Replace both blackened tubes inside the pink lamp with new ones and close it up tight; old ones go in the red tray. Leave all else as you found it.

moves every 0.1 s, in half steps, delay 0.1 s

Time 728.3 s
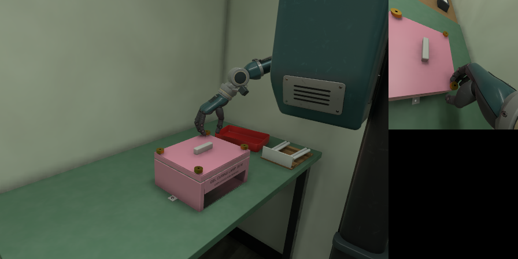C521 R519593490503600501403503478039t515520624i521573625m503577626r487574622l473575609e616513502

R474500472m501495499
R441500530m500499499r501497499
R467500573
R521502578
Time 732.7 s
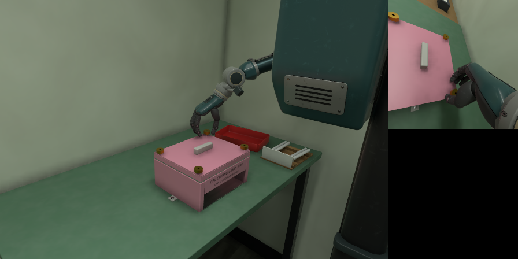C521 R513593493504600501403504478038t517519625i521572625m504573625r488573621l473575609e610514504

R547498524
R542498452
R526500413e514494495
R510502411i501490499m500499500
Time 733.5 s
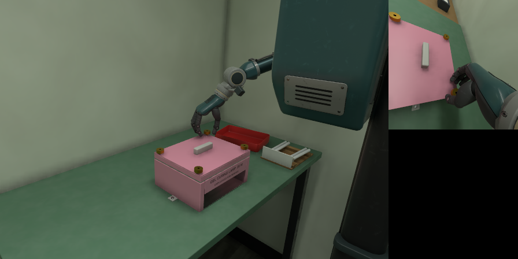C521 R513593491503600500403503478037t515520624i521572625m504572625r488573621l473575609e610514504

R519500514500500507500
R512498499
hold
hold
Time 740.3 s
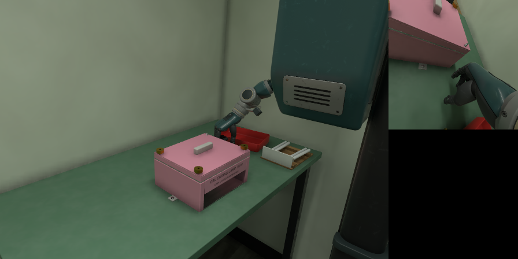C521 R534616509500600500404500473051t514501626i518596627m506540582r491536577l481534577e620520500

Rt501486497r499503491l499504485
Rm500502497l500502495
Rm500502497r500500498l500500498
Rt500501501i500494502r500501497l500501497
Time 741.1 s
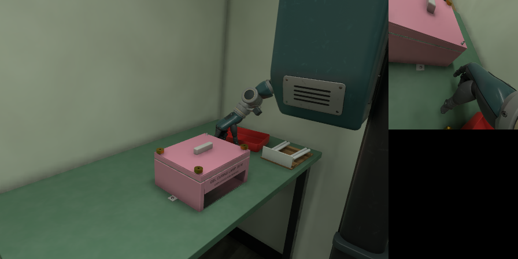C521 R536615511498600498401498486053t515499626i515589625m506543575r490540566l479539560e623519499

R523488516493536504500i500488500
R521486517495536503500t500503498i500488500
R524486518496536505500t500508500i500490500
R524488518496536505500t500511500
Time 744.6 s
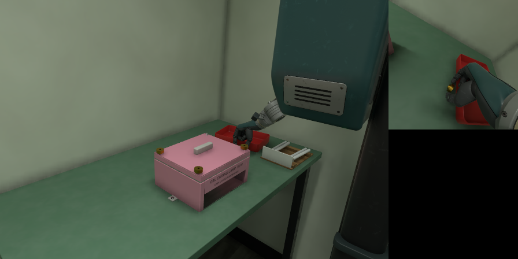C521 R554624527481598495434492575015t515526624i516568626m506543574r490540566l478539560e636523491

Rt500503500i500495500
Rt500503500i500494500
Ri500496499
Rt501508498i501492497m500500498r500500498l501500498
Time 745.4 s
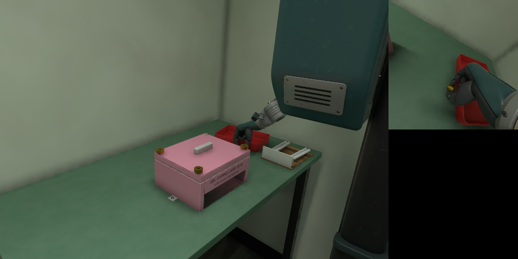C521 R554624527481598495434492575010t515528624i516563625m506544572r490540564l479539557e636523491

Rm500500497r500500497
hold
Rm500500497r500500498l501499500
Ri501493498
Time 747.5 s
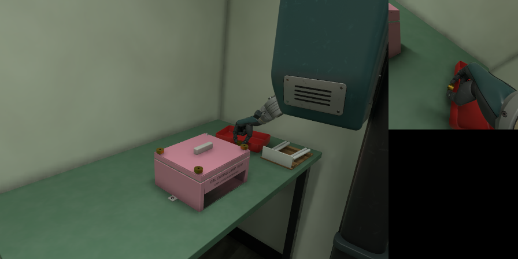C521 R553617526485599505424485563009t515531624i516566626m506544566r491540559l480537555e638519491

R485490481524472493500
R484492480525472495500
R483494478525472495500
R484496477524472493500
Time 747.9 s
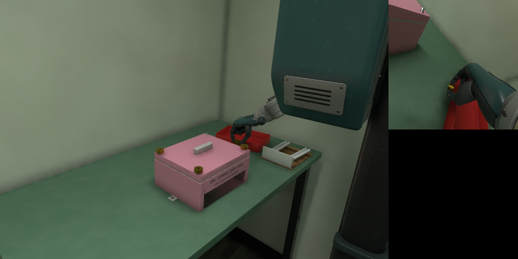C521 R550615523487597521412479543009t515531624i516566626m506544566r491540559l480537555e638520490

R484496480527472494500
R483498478527472494500
R483500478524472493500
R483500478524474493500
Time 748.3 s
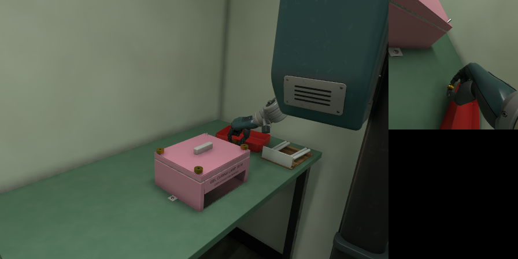C521 R546615519486592537404478519009t515531624i516566626m506544566r491540559l480537555e638522490

R483502478525474495500
R484504477525472495500e492508503
R484502480525472495500
R484504480524472493500
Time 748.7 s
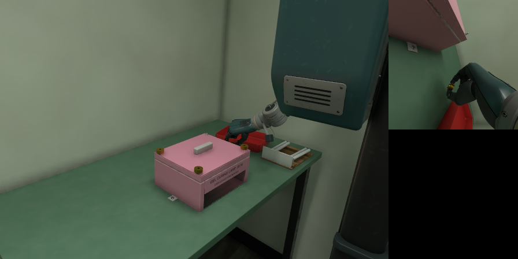C521 R542615515481584550402481495009t515531624i516566626m506544566r491540559l480537555e636524490

R485508478524472493500
R487506480527472494500
R487508480527472494500
R487510480524472493500
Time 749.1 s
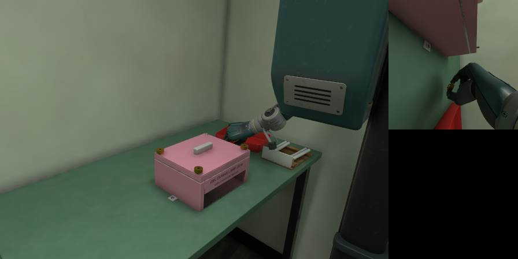C521 R539617512473574561405490471009t515531624i516566626m506544566r491540559l480537555e635527490

R486512483524474493500
R489514483524474493500
R490518485524474493500
R495518489521478495500
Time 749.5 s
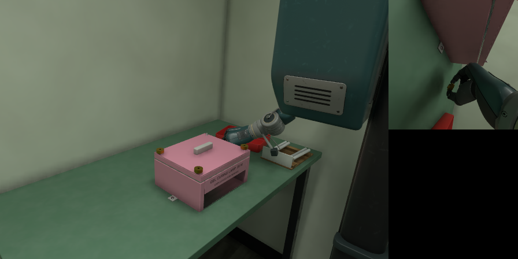C521 R536619509465565567411500454009t515531624i516566626m506544566r491540559l480537555e634530490

R497518492515484497500
R498518494
R499518496502498499500
R498510497
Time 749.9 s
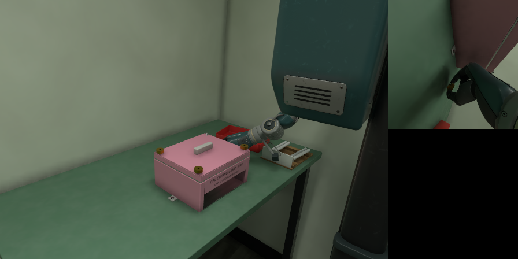C521 R535624508459559569418508444009t515531624i516566626m506544566r491540559l480537555e632535489

R499502498
hold
hold
R499498498t502507498i501492498
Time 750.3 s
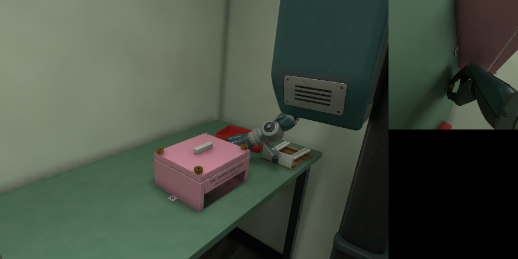C521 R535625508458559569418508444009t515531624i516566626m506544566r491540559l480537555e632535489

Rt500502499i500497499
R499496498t500499500i500501500
Rt500499500
R499494498t500499500i500502500
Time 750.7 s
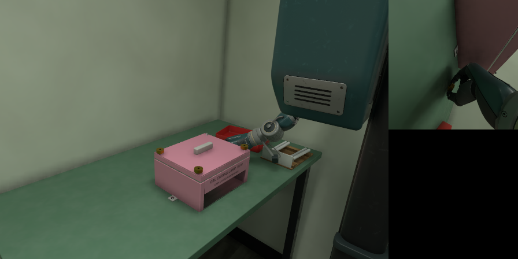C521 R535625508459559569418508444011t515529624i516567626m506544566r491540559l480537555e632535489

R498492497t500498500i500502500
R499486496t500494500i500506500m500500501r500500501l500500501
R499478496t501493501i500506500m500499504r500500502
R499470498t500494501m500500505l500502503
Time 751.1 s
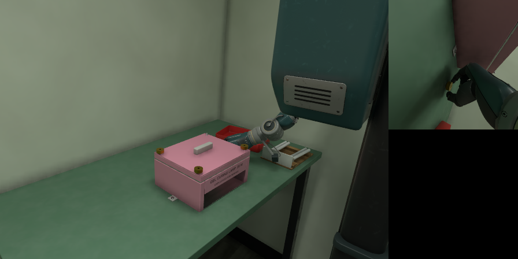C521 R535623508459559569418508444017t515525624i516571626m506544567r491540560l479537556e633533489

R499466498m500500505r500500502
R499468496t500498500i499500500m500500504r500500502
R499472496r500500502
R498482497r500500502l500501501
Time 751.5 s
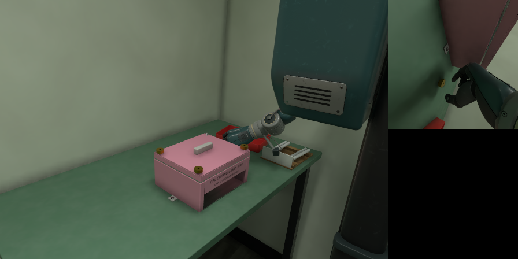C521 R535617508459559569418508444023t515521625i516574626m506544573r491540562l479538558e634529490

Rr499500502
Rr499500502
Rl500500501
Rr500500501
hold
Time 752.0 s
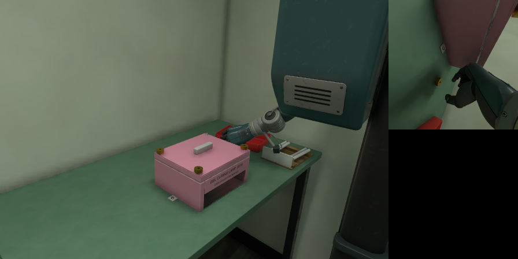C521 R535615508459559569418508444023t515520624i515574626m506543574r490540566l479539560e635528490

hold
R498498497
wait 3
Rt500499500i500501500m500500501
Rt500492501i501509501m499500509r500499505l500500501
Rt500481501i502520501m498514535r499502527l501497513
Rt500473499i502526498m497537547r497529551l499509537
Rt500475498i504520498m498558539r498555549l494542546
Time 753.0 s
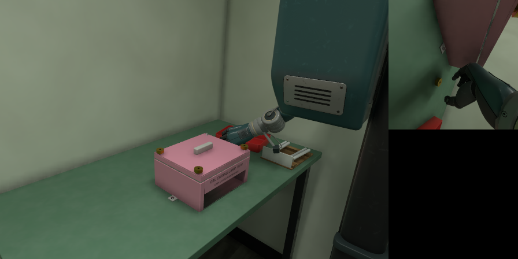C521 R535615508459559569418508444036t515512625i516584627m506544587r490538574l479538563e634528490

Ri505513498m500544517r498563526l492562529
Rm501526502r500536505l494551506
Rm500512499r500517498l499526494
Rr500507499l500511495
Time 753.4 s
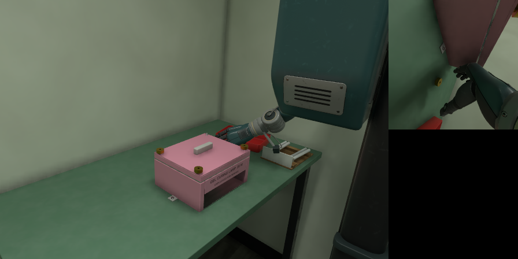C521 R535615508459559569418508444096t515488623i521605624m504599626r487600623l472594607e634528490

hold
Rm500501500
R498482497t500510502i500494501m500494500r500493500l500494503
R498454497t500516502i500488501m500489500r500488500l500490505
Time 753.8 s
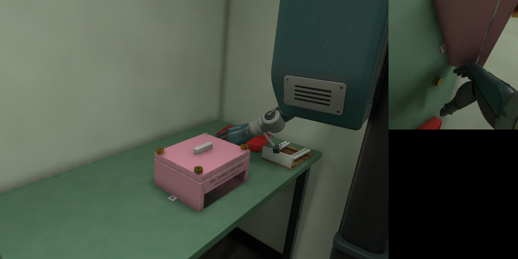C521 R535615508459559569418508444096t515488623i521604625m504606626r487606622l472602603e635527490

R497428495499500498500t500515501m500489500r500488500l500490505
R493410493493502497500t500510500i500494499m500489500r500488500l500489503
R484406487489506498500t500509499i500493499m500488500r500488500l500489501
R475416481488506496500t500511500i500490500m500488500r500488500l500488500
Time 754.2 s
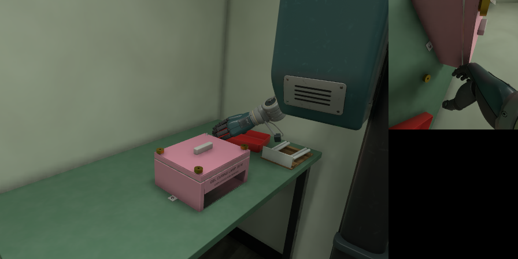C521 R534599508460562568417508445071t515505625i521592626m504592626r487590622l472587609e638515491

R470426474487506495500t500511500i500490500m500488500r500488500l500496500
R462432465482508495500t500504500i500489500m500490500r500495500l500497500
R450434454478510493500t500502500i500496500m500495500r500495500
R438442443476510492500t500502500i500495500m500497500
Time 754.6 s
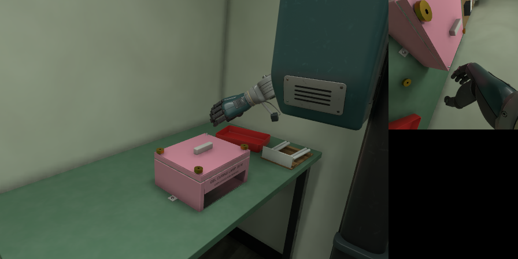C521 R527583501466571562414504449047t515515625i521578626m504577626r487578622l472579609e635512494

R432454435474510491500e437520532
R430466432473510489500t500499500i500499500
R427474431472512490500t500501500i500500499
R424484430472512490500
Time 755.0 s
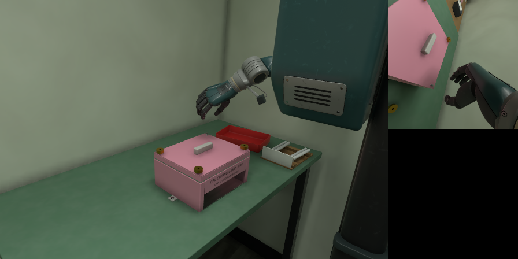C521 R513575487476584549411501455044t515516625i521576626m504576626r487576622l472578609e618518501

R423492429474512491500t500502500i500499500
R424500430474512491500
R426506429473512492500e397528504
R427512431473512492500
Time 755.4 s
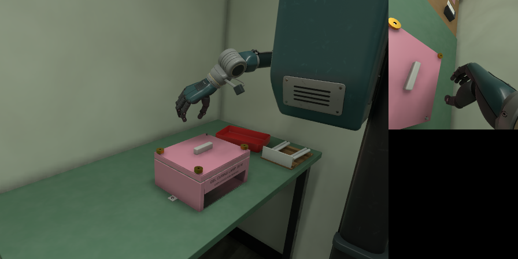C521 R496574472487594532407499463042t515518625i521575625m504576626r487576622l472578609e594526504

R425518432473512492500
R430526436472512490500
R435532440472512490500
R451534456476510492500
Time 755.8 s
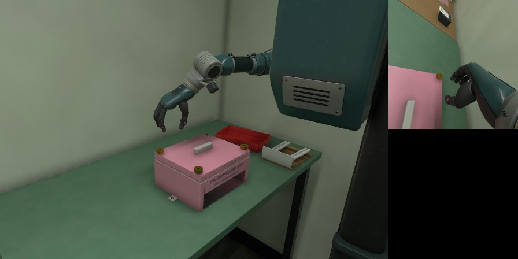C521 R482578459495599515404499471042t515518625i521575626m504576626r487576622l472578609e579531502

R472532473481508496500
R489520488489506498500
hold
hold
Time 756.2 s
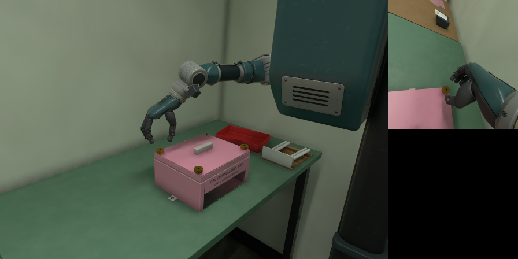C521 R475585452500600500403500478042t515518625i521575626m504576626r487576622l472578609e571537498

hold
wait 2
R501502497
hold
R501500497
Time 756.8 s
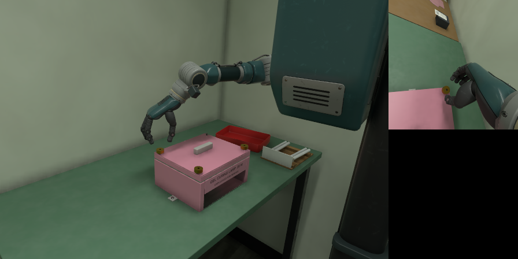C521 R475585452500600500403500478042t515518625i521575626m504576626r487576622l472578609e571537498

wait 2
R500518500498500501500t500504500i500496500m500496500r500496500l500496500
R499538503497500499500t500505500i500495500m500494500r500495500l500495500
R501542502t500505500i500494500r500495500l500495500
R501532497t500505500i500494500m500494500r500495500l500495500
